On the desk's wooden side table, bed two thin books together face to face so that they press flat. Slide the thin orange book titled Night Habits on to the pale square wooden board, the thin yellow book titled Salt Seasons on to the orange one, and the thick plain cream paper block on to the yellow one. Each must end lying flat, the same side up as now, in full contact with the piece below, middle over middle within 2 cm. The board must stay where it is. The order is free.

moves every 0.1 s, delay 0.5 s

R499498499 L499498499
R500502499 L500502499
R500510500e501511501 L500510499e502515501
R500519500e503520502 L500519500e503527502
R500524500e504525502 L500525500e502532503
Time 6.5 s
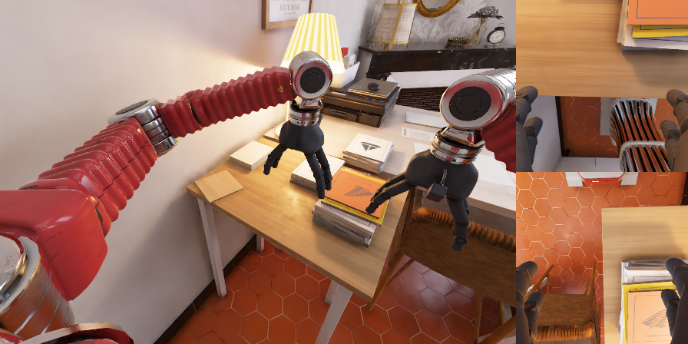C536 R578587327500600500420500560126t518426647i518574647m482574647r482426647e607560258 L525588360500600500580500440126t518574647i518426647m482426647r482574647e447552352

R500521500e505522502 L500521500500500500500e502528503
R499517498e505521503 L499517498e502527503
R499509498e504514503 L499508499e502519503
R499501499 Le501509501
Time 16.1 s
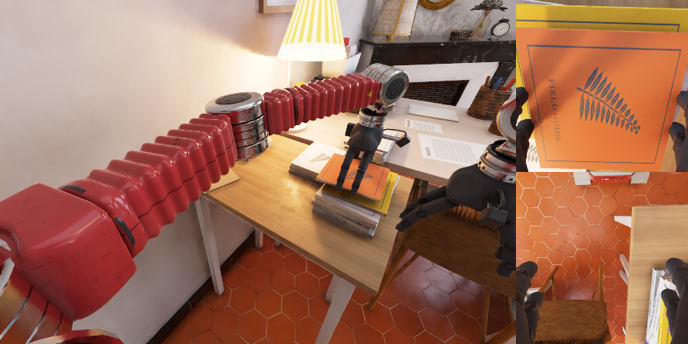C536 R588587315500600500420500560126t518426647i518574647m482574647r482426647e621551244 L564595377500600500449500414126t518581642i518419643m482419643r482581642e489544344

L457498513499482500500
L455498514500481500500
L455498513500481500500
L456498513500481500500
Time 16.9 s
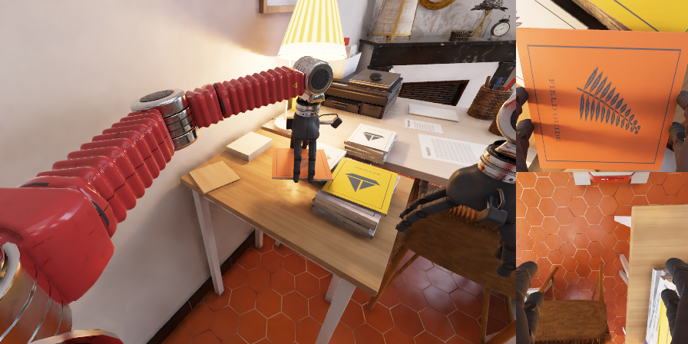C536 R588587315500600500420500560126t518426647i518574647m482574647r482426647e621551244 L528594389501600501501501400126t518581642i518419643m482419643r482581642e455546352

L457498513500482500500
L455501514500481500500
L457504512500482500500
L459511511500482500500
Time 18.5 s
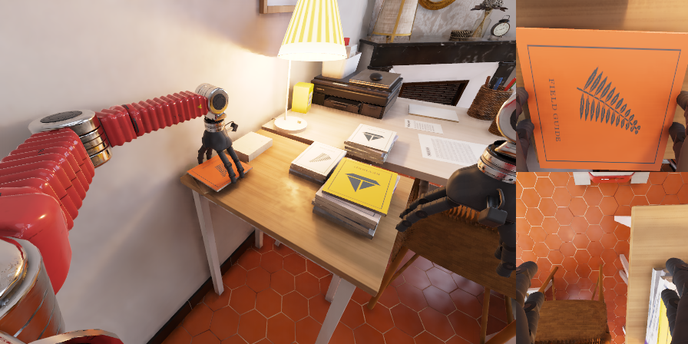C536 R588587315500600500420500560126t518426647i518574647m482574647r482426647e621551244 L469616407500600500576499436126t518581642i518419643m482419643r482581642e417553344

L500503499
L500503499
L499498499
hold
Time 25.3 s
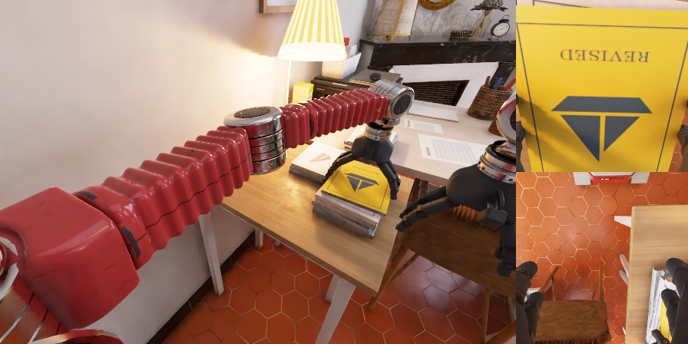C536 R588587315500600500420500560126t518426647i518574647m482574647r482426647e621551244 L574604376500600500584500446126t518586639i518414639m482414639r482587638e501549337

L453495510500481500500
L453497509499481500500
L452498510499480500500
L453498510500480500500
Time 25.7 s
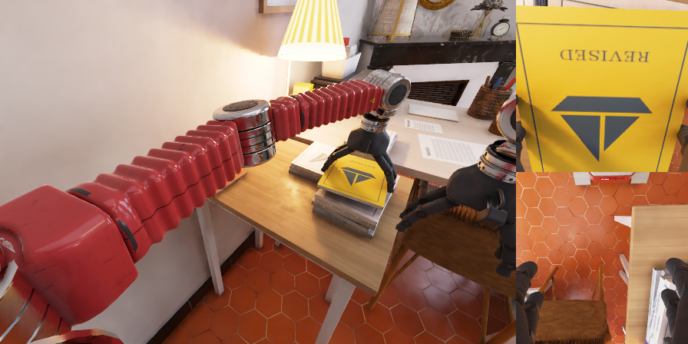C536 R588587315500600500420500560126t518426647i518574647m482574647r482426647e621551244 L566598377500600501588500452126t518586639i518414639m482414639r482587638e492547343

L453498510500480500500
L453498510499481500500
L453498510499481500500
L452498510500480500500
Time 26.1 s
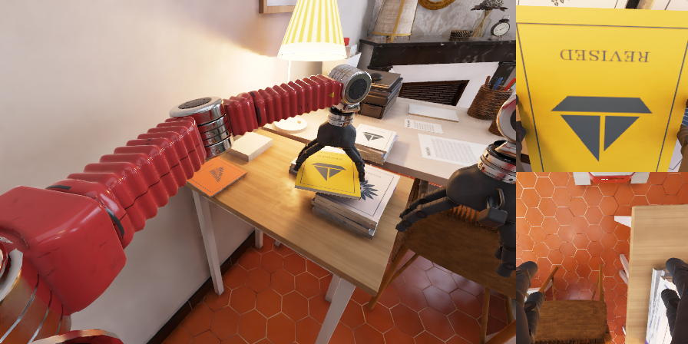C536 R588587315500600500420500560126t518426647i518574647m482574647r482426647e621551244 L547597382500600500598500479126t518586639i518414639m482414639r482587638e472549350

L452498510500480500500
L453498510499481500500
L454497510499481500500
L453498510500480501500
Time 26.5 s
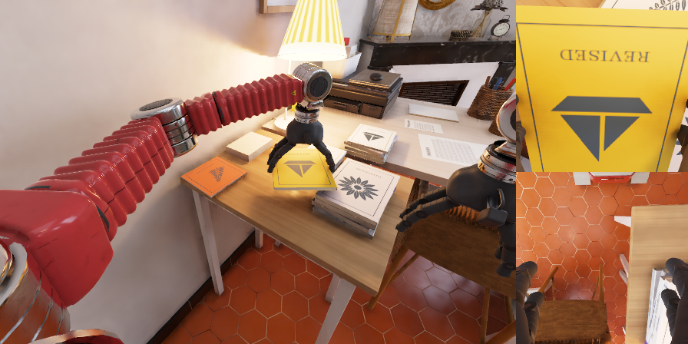C536 R588587315500600500420500560126t518426647i518574647m482574647r482426647e621551244 L527597386501600500600499507126t518586639i518414639m482414639r482587638e453551351

L453500509500480501500
L455504509500481500500
L455509510500480500500
L458517509499481500500
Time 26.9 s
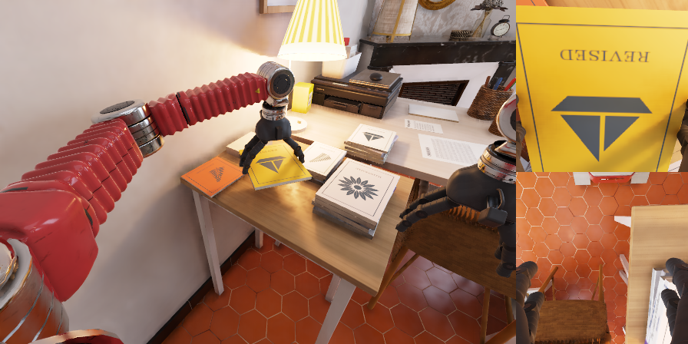C536 R588587315500600500420500560126t518426647i518574647m482574647r482426647e621551244 L507597391501600500594499535126t518586639i518414639m482414639r482587638e436551350

L462523508500482500500
L467527507500487500500
L472527507500492500500
L479523505
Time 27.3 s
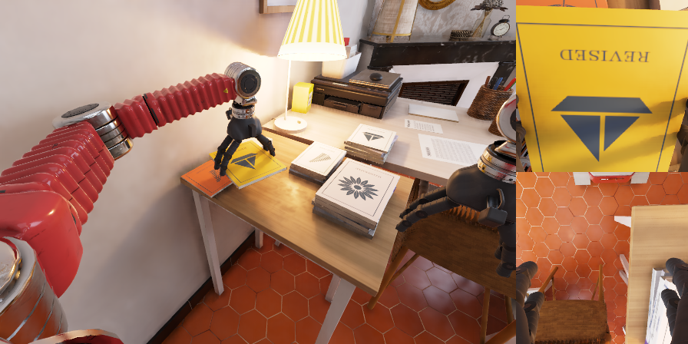C536 R588587315500600500420500560126t518426647i518574647m482574647r482426647e621551244 L488600395500600501579499561126t518586639i518414639m482414639r482587638e422551346

L486515503
L489506504
L489500507
L490498507
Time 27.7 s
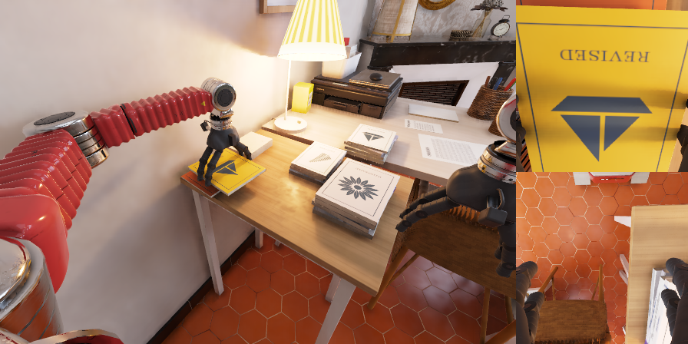C536 R588587315500600500420500560126t518426647i518574647m482574647r482426647e621551244 L474612399500600500565500576126t518586639i518414639m482414639r482587638e414554342

L493498506
L496498503
hold
hold
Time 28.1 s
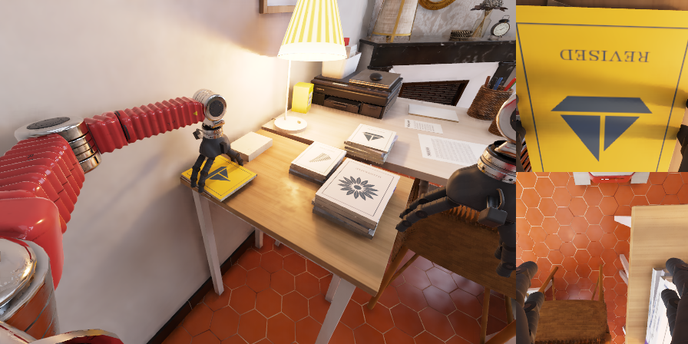C536 R588587315500600500420500560126t518426647i518574647m482574647r482426647e621551244 L468616401500600500565500576126t518586639i518414639m482414639r482587638e412555341

Lt500491504i500511505m500515507r500487506
L499497499t500497502i500504502m500505503r500496502
L499495499t500501500i500499500m500499500r500501500
L500492499t500501499r500501499
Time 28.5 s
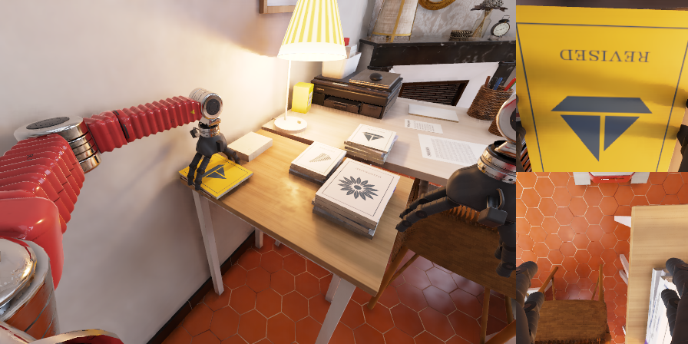C536 R588587315500600500420500560126t518426647i518574647m482574647r482426647e621551244 L467616403500600500565500576126t518586639i518414639m482414639r482587638e412555341

L501483500501501500500i500500499m500500499r500501499
L502476502502504500500t500501499i500499499m500499499
L504474505503509501500t500504497i500496497m500495496r500505497
L506478509504514501500t500504497i500495497r500504498
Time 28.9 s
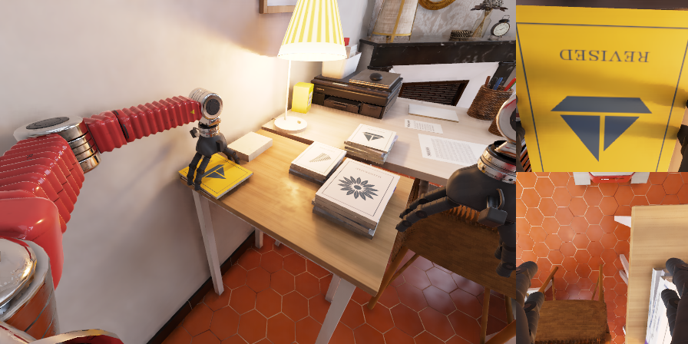C536 R588587315500600500420500560126t518426647i518574647m482574647r482426647e621551244 L466616403500600500565500576126t518587638i518413638m482412638r482588638e412555341

L510481513505517501500t500504497r500503498
L511484516505517501500
L512487517505517501500i500499499r500501499
L512490516505516500500
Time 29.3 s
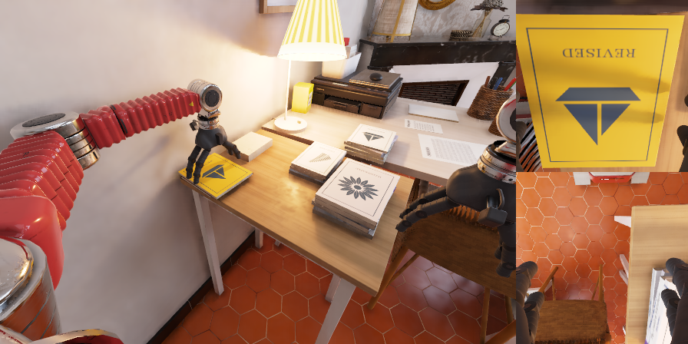C536 R588587315500600500420500560126t518426647i518574647m482574647r482426647e621551244 L467608404500600503570498572126t518589637i518412637m482411637r482589637e412553342

L508494509504509500500
L502497503502503500500
hold
hold
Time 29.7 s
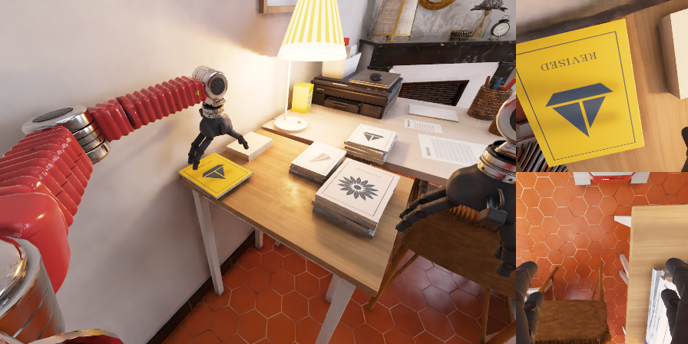C536 R588587315500600500420500560126t518426647i518574647m482574647r482426647e621551244 L472602411500600509585495552126t518592634i518408635m482408635r482592635e418551344

L504499507502507500500t500499501i500502501m500501501r500498501
L508499514505514500500t500495504i500505504m500505504r500495504
L510499517506518501500t500492506i500509506m500508506r500491506
L509499518506518501500t500490508i500511508m500511508r500489508
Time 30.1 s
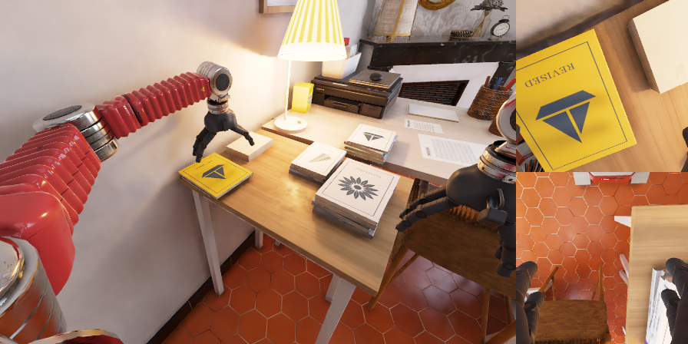C536 R588587315500600500420500560126t518426647i518574647m482574647r482426647e621551244 L474600414501599512589493544126t518593634i518408634m482408635r482592634e419551345

L510500518506517500500t500489507i500511507m500512507r500488507
L510500518506517500500t500489507i500511507m500512507r500489507
L510500518506518501500t500489504i500511504m500512504r500489504
L509499517506518501500t500492502i500504502m500505502r500494502
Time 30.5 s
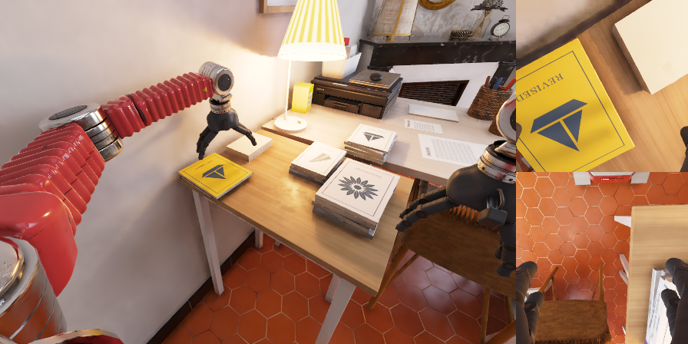C536 R588587315500600500420500560126t518426647i518574647m482574647r482426647e621551244 L477601419503598517596492529126t518588637i518412638m482412638r482588638e422552346

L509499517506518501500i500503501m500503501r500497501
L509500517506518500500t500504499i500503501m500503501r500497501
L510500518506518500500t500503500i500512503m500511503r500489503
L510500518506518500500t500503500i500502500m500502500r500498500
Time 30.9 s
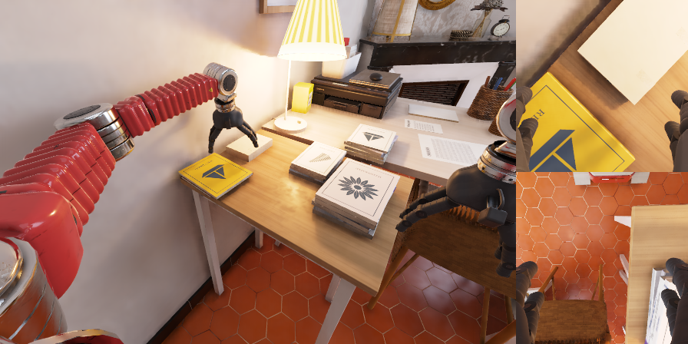C536 R588587315500600500420500560126t518426647i518574647m482574647r482426647e621551244 L481601427507597523600492503126t518575646i518425646m482425646r482575646e427552348

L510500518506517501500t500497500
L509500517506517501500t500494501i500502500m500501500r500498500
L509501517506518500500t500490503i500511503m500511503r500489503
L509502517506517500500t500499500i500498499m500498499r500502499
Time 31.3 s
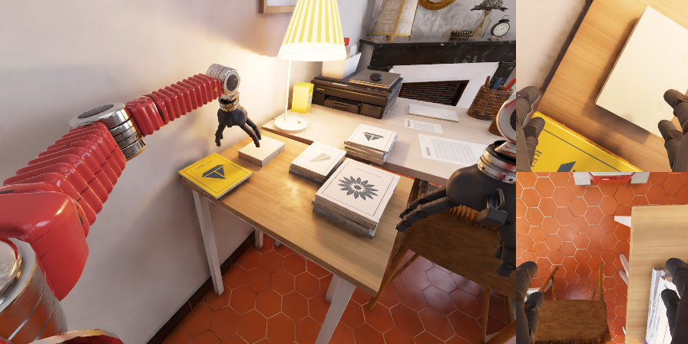C536 R588587315500600500420500560126t518426647i518574647m482574647r482426647e621551244 L486602434514595528597493476126t518574646i518431647m482432648r482568647e433552349

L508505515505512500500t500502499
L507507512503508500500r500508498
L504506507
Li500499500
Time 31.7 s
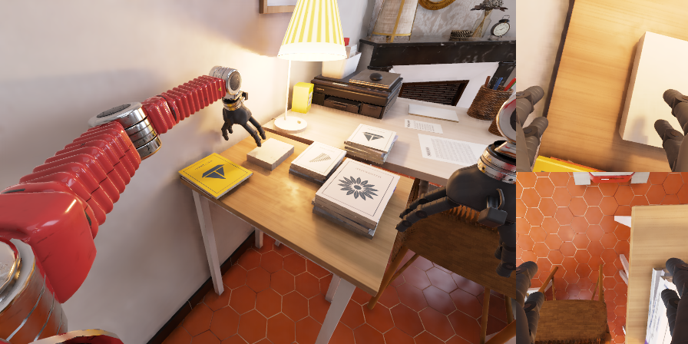C536 R588587315500600500420500560126t518426647i518574647m482574647r482426647e621551244 L490603442521593531587497451116t518568648i518435648m482435648r482564648e441553351

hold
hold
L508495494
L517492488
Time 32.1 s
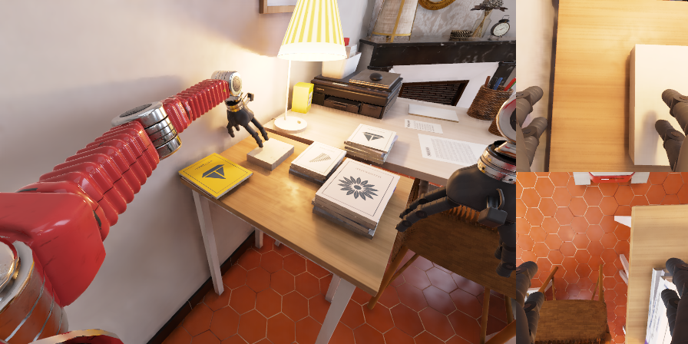C536 R588587315500600500420500560126t518426647i518574647m482574647r482426647e621551244 L493606447525591532580499440123t518569647i518431646m482431647r482570647e450553351

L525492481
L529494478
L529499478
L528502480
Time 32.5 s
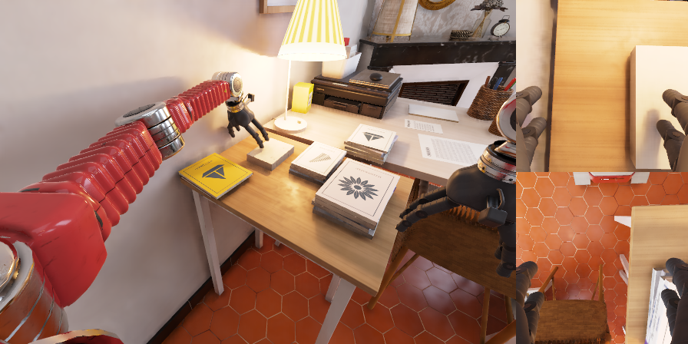C536 R588587315500600500420500560126t518426647i518574647m482574647r482426647e621551244 L494605447525591532580499440124t518570647i518430647m482430646r482570647e449553351

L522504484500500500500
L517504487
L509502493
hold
